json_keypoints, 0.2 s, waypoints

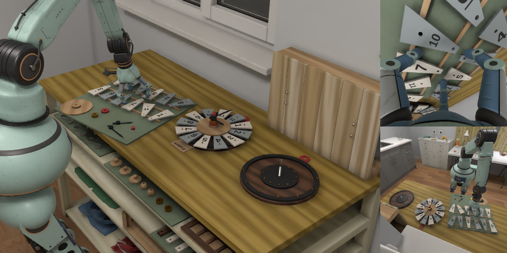R 498 204 38, 24 6 -97, 94 22 25, 91, tips 0 -55 147, 46 26 147, -46 26 147. Base. Camera -422 -1383 974, 52 68 -51, 80 -61 0
{"arm": {"points": [469.6, 197.1, 154.0, 446.1, 192.0, 24.0, 550.9, 216.1, 51.5], "thumb": [0.0, -54.9, 146.5], "index": [45.6, 26.3, 146.8], "middle": [-45.9, 26.2, 146.8]}, "base": [0.0, 0.0, 0.000]}

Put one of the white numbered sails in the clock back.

{"arm": {"points": [468.9, 197.0, 154.1, 444.4, 191.5, 23.9, 551.3, 216.2, 51.9], "thumb": [0.0, -57.3, 146.5], "index": [45.9, 26.4, 146.8], "middle": [-46.3, 26.3, 146.8]}, "base": [-0.2, 0.0, 0.000]}
